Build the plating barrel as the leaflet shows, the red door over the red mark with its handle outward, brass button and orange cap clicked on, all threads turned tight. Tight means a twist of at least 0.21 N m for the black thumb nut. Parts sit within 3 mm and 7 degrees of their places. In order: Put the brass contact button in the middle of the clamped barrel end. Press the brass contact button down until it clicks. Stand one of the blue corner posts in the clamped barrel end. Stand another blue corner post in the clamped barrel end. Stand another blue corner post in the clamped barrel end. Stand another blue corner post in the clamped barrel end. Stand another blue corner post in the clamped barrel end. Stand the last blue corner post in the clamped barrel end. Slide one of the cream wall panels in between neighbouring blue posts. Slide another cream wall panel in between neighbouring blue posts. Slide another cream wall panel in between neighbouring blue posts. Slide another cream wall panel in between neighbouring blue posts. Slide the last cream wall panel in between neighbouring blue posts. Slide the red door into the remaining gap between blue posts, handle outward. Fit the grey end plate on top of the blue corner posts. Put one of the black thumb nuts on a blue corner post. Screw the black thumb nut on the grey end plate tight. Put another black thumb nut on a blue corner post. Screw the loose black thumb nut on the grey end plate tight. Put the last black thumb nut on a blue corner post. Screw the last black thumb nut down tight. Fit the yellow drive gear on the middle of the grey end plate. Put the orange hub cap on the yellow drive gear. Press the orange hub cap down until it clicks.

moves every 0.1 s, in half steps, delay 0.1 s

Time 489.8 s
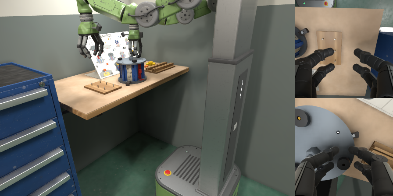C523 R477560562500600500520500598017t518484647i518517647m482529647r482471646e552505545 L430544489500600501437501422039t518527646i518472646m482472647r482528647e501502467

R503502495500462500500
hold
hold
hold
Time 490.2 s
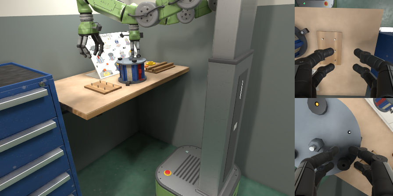C523 R477561561500600500496500600017t518484647i518517647m482529647r482471646e553504545 L430544489500600501437501422039t518527646i518472646m482472647r482528647e501502467

Rm500494502r500506502
hold
Rm500493501r500506502
Rm500490499r500509500
Rm500490499r500510499
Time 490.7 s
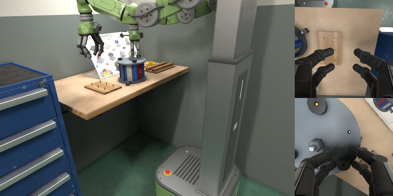C523 R477561561500600500496500600017t518484647i518517647m482523648r482476648e553504545 L430544489500600501437501422039t518527646i518472646m482472647r482528647e501502467

Rm500490499r500510499
Rm500490498r500511498
Rm500489497r500511497
hold
Rr500511497
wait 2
R503500503500524500500
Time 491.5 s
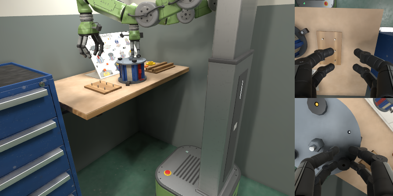C523 R477560561500600500496500600017t518484647i518517647m482519649r482480649e553504545 L430544488500600501437501422039t518527646i518472646m482472647r482528647e501502467

R502500509500554500500
R506500513500586500500e501492504 Le498502501
R508500517500608500500
R513500516500620500500
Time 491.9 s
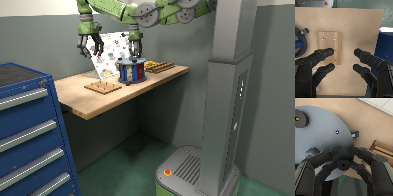C523 R478560563500600500540500592017t518484647i518517647m482519649r482480649e553504545 L430544488500600501437500422039t518527646i518472646m482472647r482528647e501502467

R516500513501624502500
R519500511501624502500
R519500508500624500500
R521500504500624500500
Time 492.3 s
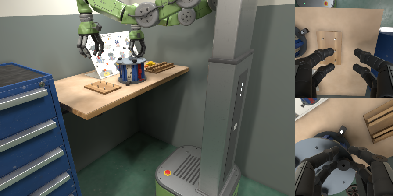C523 R481561565500600500596500528017t518484647i518517647m482519649r482480649e555507546 L430544488500600501437501422039t518527646i518472646m482472647r482528647e501503467

R520500499500624500500
R519500495500624500500
R518500493500624500500
R517500489500624500500
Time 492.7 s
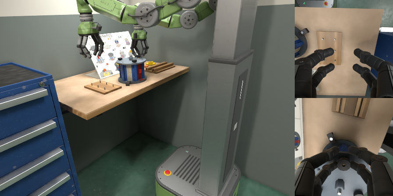C523 R484561565499600500582500443017t518484647i518517647m482519649r482480649e558511545 L430544488500600501437501422039t518527646i518472646m482472647r482528647e501503467

R513500487499624498500
R509500485499624498500
R506500482500624497500
R502500483502624499500
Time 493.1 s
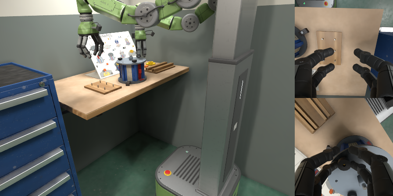C523 R486561562500600500508500400017t518484647i518517647m482520649r482481649e559515544 L430544488500600501437501422039t518527646i518472646m482472647r482528647e501503467

R497500484500624500500
R495500484500624500500
R492500486500624500500
R487500490500624500500
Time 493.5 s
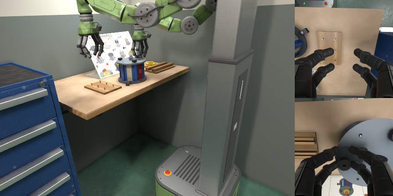C523 R485561558500600501428500431017t518484647i518517647m482520649r482481649e558519543 L430544488500600501437501422039t518527646i518472646m482472647r482528647e501503467

R485500494498624501500
R485500497498624501500
R486500501500624500500
R485500507500624500500
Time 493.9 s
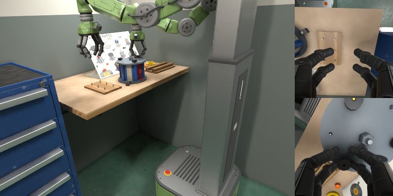C523 R481561557500600500401500512017t518484647i518517647m482520649r482481649e554521544 L430544488500600501437501422039t518527646i518472646m482472647r482528647e501503467

R486500508500620500500
R490500510498600501500
R496500508498574501500
R499500506501540502500
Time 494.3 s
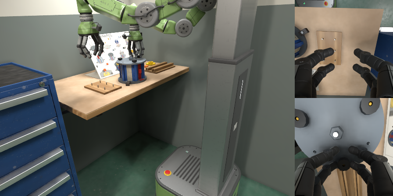C523 R478561559500600500437500578017t518484647i518517647m482519649r482480649e550522545 L430544488500600501437501422039t518527646i518472646m482472647r482528647e501503467

R501500502501514502500
hold
hold
Rm500509500r500492500
Rm500508500r500491500
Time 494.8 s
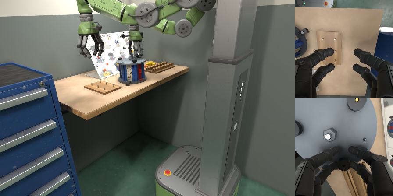C523 R478561559500600500447500585017t518484647i518517647m482519649r482480649e550522545 L430544488500600501437501422039t518527646i518472646m482472647r482528647e501503467

hold
Rm500508499r500492499
Rm500504499r500497499
Rr500499498
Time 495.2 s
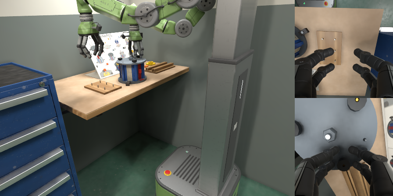C523 R478561559500600500447500585017t518484647i518517647m482527648r482471649e550522545 L430544489500600501437501422039t518527646i518472646m482472647r482528647e501503467

Rm500500499
Rm500500499
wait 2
R506492498500476500500
R508488494500448500500
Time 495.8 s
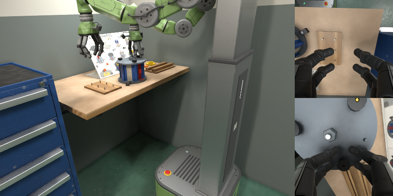C523 R478561559500600500445500584017t518484647i518517647m482529647r482470647e550522545 L430544489500600501437501422039t518527646i518472646m482472647r482528647e501503467

R514490492500414500500
R517496492500392500500
R519498492500380500500
R520498497500376500500
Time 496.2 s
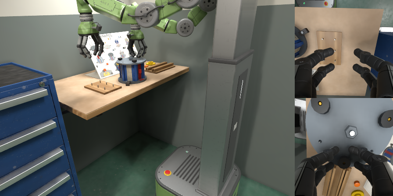C523 R480560557500600500406500534017t518484647i518517647m482529647r482470647e552521544 L430544488500600501437501422039t518527646i518472646m482472647r482528647e501503467

R521498501500374500500
R521500504500376500500
R519500508500378500500
R516500513500376500500
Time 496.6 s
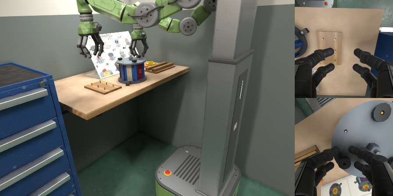C523 R484559557500600500414499449017t518484647i518517647m482529647r482470647e556520543 L430544489500600501437501422039t518527646i518472646m482472647r482528647e501503467

R513500516502376499500
R510498515502376499500
R507498518500376500500
R502500519500376500500
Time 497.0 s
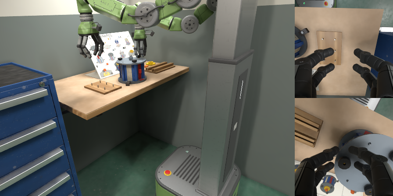C523 R486559561500600500486500401017t518484647i518517647m482529647r482470647e559517544 L430544489500600501437501422039t518527646i518472646m482472647r482528647e501503467

R498500520501376502500
R495498517501376502500
R491498515500376500500
R489498512500376500500
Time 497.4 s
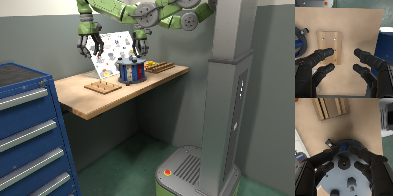C523 R485559564500600500568500426017t518484647i518517647m482529647r482470647e558514545 L430544489500600501437501422039t518527646i518472646m482472647r482528647e501503467

R485498507500376500500
R484498503501378502500
R483498498501376502500
R485498497500376500500
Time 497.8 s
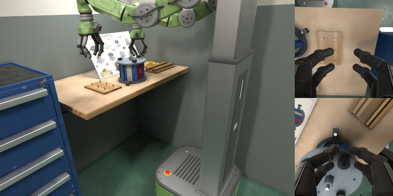C523 R482560566500600500600500506017t518484647i518517647m482529647r482470647e555509546 L430544489500600501437501422039t518527646i518472646m482472647r482528647e501503467

R487498493500376500500
R488500489498378501500
R490502485498376501500
R495504484500380503500
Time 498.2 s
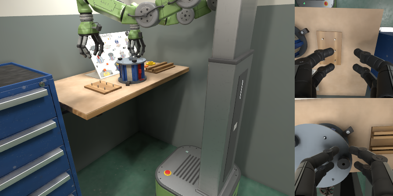C523 R478560564501600500559500581017t518484647i518517647m482529647r482470647e553505546 L430544489500600501437501422039t518527646i518472646m482472647r482528647e501503467

R499504486501400502500
R501504489500428500500
R501500494500460500500
hold
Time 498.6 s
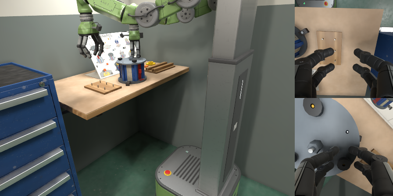C523 R477561561500600500498500600017t518484647i518517647m482529647r482470647e553503545 L430544488500600501437501422039t518527646i518472646m482472647r482528647e501503467

hold
R503500500
Rm500492500r500508500
Rm500493501r500507501
Rr500507501
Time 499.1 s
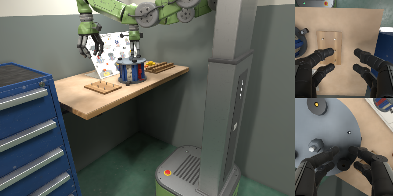C523 R477561561500600500496500600017t518484647i518517647m482527647r482473647e553503545 L430544489500600501437501422039t518527646i518472646m482472647r482528647e501503467

Rm500493501r500508501
Rm500492500r500509500
Rm500491499r500509499
Rm500490498r500511498
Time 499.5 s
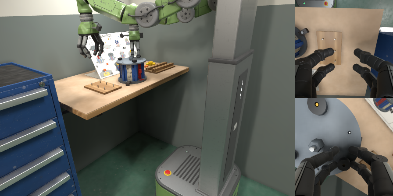C523 R477561561500600500496500600017t518484647i518517647m482520648r482479649e553503545 L430544488500600501437501422039t518527646i518472646m482472647r482528647e501503467

Rm500489498
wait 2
R504500505500524500500
R503500507500552500500m500491497r500511497
R506500513500586500500
R510500515500608500500
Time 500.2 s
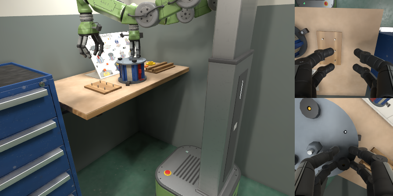C523 R477561562500600500514500599017t518484647i518517647m482519649r482479649e552504545 L430544488500600501437501422039t518527646i518472646m482472647r482528647e501503467

R513500516501620502500
R516500513501624502500
R519500511500624500500
R521500507500624500500
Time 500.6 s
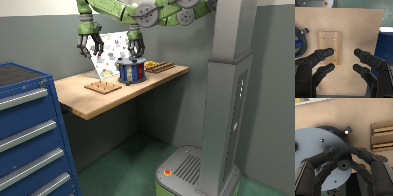C523 R479561565500600500582500558017t518484647i518517647m482519649r482479649e554507546 L430544488500600501437501422039t518527646i518472646m482472647r482528647e501503467

R521500504500624500500
R520500499500624500500
R519500495500624500500
R518500491500624500500
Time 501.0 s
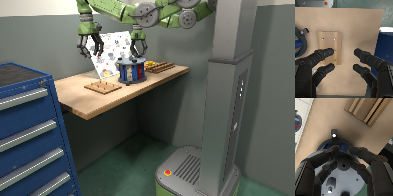C523 R483561566500600500596500473017t518484647i518517647m482519649r482480649e557512546 L430544488500600501437501422039t518527646i518472646m482472647r482528647e501503467

R516500487500624500500
R512500486500624500500
R507500484499624498500
R506500482499624498500
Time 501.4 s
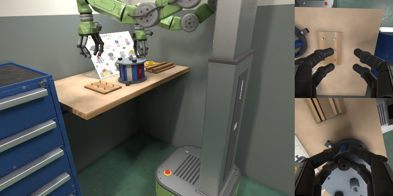C523 R486561563499600500540500408017t518484647i518517647m482520649r482480649e559516545 L430544488500600501437501422039t518527646i518472646m482472647r482528647e501503467

R502500483500624500500
R496500483500624500500
R493500485500624500500
R490500488500624500500
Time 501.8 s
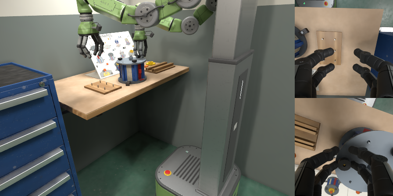C523 R486561559500600500454500411017t518484647i518517647m482520649r482481649e559519544 L430544488500600501437501422039t518527646i518472646m482472647r482528647e501503467

R487500490498624501500
R485500494498624501500
R483500498498624501500
R484500503500624500500
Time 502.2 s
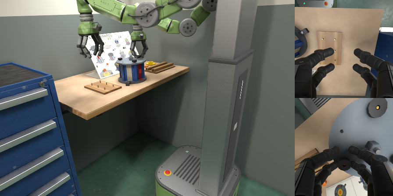C523 R483561557500600500402500479017t518484647i518517647m482520649r482480649e555521543 L430544488500600501437501422039t518527646i518472646m482472647r482528647e501503467

R485500507500624500500
R488500510500620500500
R490500510498598501500
R495500509498572501500
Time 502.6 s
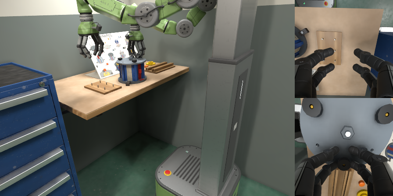C523 R479561558500600500421500562017t518484647i518517647m482520649r482480649e551522544 L430544488500600501437501422039t518527646i518472646m482472647r482528647e501503467

R499500506500540500500
hold
hold
hold
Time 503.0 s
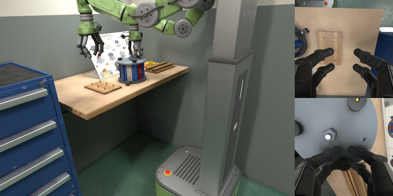C523 R478561559501600500447500585017t518484647i518517647m482519649r482480649e549522545 L430544488500600501437501422039t518527646i518472646m482472647r482528647e501503467

Rm500509500r500491500
Rm500508500
Rm500508499
R503498500m500508499r500493499
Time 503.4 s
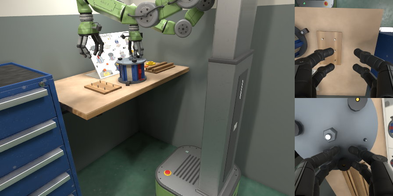C523 R478561559501600500446500584017t518484647i518517647m482525648r482473649e550522545 L430544489500600501437501422039t518527646i518472646m482472647r482528647e501503467

Rm500504499r500498499
Rm500502499r500500498
hold
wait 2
R506492498498476501500
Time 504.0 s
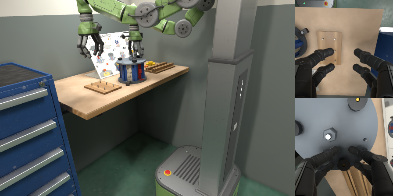C523 R478561559500600500446500584017t518484647i518517647m482529647r482471647e550522545 L430544488500600501437501422039t518527646i518472646m482472647r482528647e501503467

R508488494498448501500
R514490492501416502500
R517496489501392502500
R519498492500378500500
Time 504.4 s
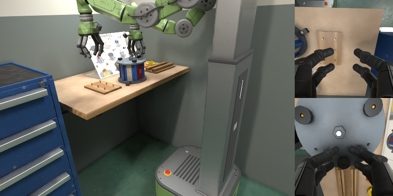C523 R479560558500600500421500562017t518484647i518517647m482530647r482471647e551522544 L430544489500600501437501422039t518527646i518472646m482472647r482528647e501503467

R520500497500376500500
R520500502500376500500
R521500507502376499500
R518498509500376500500
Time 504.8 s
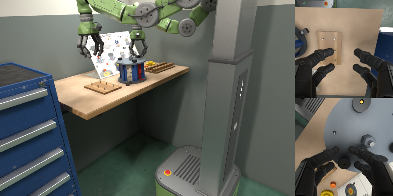C523 R483560557500600500402500479017t518484647i518517647m482530647r482471647e555521544 L430544488500600501437501422039t518527646i518472646m482472647r482528647e501503467

R517498512500376500500
R514498514500376500500
R511500517500376500500
R507500518500376500500
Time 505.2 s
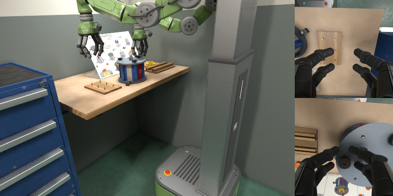C523 R486560559500600500454500411017t518484647i518517647m482530647r482471647e558519544 L430544489500600501437501422039t518527646i518472646m482472647r482528647e501503467

R502498519501378502500
R498498517501378502500
R493498516501376502500
R491500515502376499500
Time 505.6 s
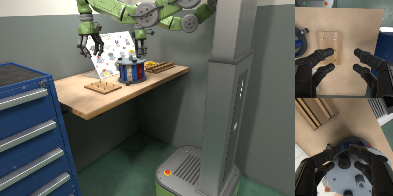C523 R486560563500600500540500408017t518484647i518517647m482530647r482471647e559516545 L430544489500600501437501422039t518527646i518472646m482472647r482528647e501503467

R489498512500376500500
R486498508500376500500
R484498503501376502500
R484498500501376502500
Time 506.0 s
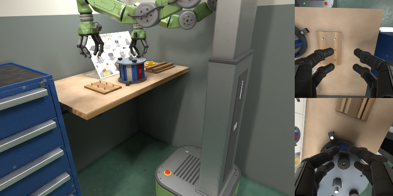C523 R483560566501600500596499473017t518484647i518517647m482530647r482471647e556511546 L430544489500600501437501422039t518527646i518472646m482472647r482528647e501503467

R483498495501376502500
R485500491500378500500
R488500489498378501500
R492502486498376501500
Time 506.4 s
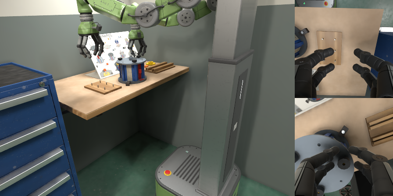C523 R479560565500600500582499557017t518484647i518517647m482530647r482471647e553507546 L430544489500600501437501422039t518527646i518472646m482472647r482528647e501503467

R495502484501380502500
R499504486501402502500
R501504489500428500500e500486497 Le498502501
R502502493500460500500
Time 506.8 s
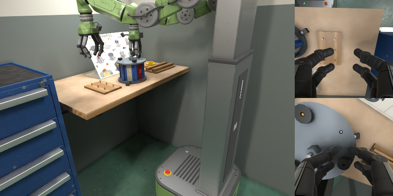C523 R477560562500600500514500599017t518484647i518517647m482530647r482471647e553505545 L430544489500600501437501422039t518527646i518472646m482472647r482528647e501503467

hold
R503500500
hold
Rm500492500r500509500
Rm500493501r500507501
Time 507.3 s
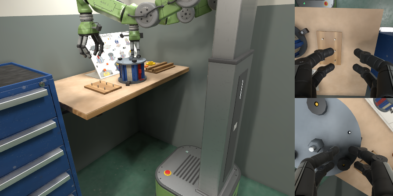C523 R477561561500600500496500600017t518484647i518517647m482530647r482471647e553503545 L430544489500600501437501422039t518527646i518472646m482472647r482528647e501503467

Rm500493501r500507501
Rm500492500r500508500
Rm500491500r500509500
Rm500491499
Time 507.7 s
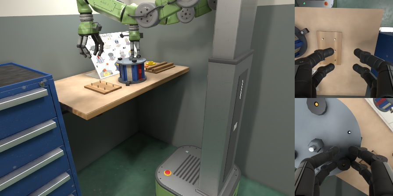C523 R477561561500600500496500600017t518484647i518517647m482522648r482478648e553503545 L430544488500600501437501422039t518527646i518472646m482472647r482528647e501503467

Rm500490499r500510499
Rm500489498r500510498
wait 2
R503500503498524501500
R502500509498552501500
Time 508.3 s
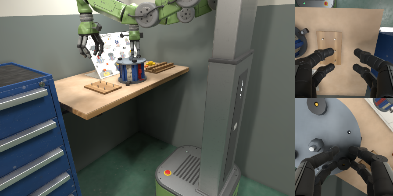C523 R477561561500600500498500600017t518484647i518517647m482520649r482479649e553503545 L430544488500600501437501422039t518527646i518472646m482472647r482528647e501503467

R506500513500586500500
R508500517500610500500
R513502516500622500500
R516502513500624500500
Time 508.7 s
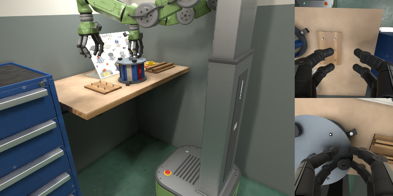C523 R478561564500600500559500581017t518484647i518517647m482520649r482479650e553505546 L430544488500600501437501422039t518527646i518472646m482472647r482528647e501503467

R519500511500624500500
R519502508500624500500
R521502504500622500500
R520500499500624500500
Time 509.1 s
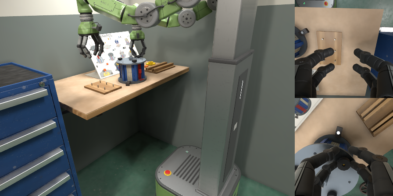C523 R481561566500600499600500506017t518484647i518517647m482520649r482479650e555509546 L430544488500600501437501422039t518527646i518472646m482472647r482528647e501503467

R519502495502624499500
R519502492502624499500
R517502489500624500500
R513502487499624498500
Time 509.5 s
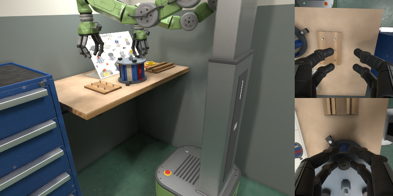C523 R485561564499600500568500426017t518484647i518517647m482520649r482479650e558514545 L430544488500600501437501422039t518527646i518472646m482472647r482528647e501503467

R510502484499624498500
R506502482500624500500
R502502483500624500500
R497502484499624498500
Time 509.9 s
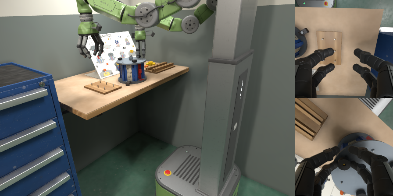C523 R486561561499600500486500401017t518484647i518517647m482521650r482479649e559517544 L430544488500600501437501422039t518527646i518472646m482472647r482528647e501503467

R493500485499624498500
R492502486500624500500
R488502489500624500500
R487500493499624498500
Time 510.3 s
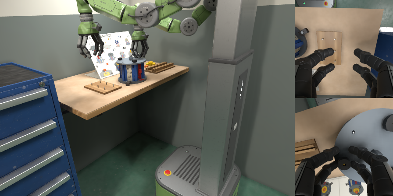C523 R484561558499600500414500448017t518484647i518517647m482521650r482480649e557520543 L430544488500600501437501422039t518527646i518472646m482472647r482528647e501503467

R485500497499624498500
R484502503500624500500
R485500507501624502500
R486500508498620501500
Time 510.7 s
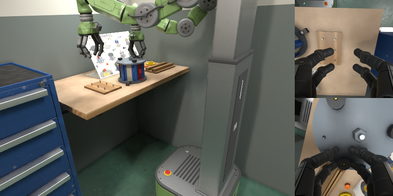C523 R480561557501600500406500534017t518484647i518517647m482520649r482479649e553521544 L430544488500600501437501422039t518527646i518472646m482472647r482528647e501503467

R491500508498600501500
R493500508498572501500
R498500504501540502500
R501500502
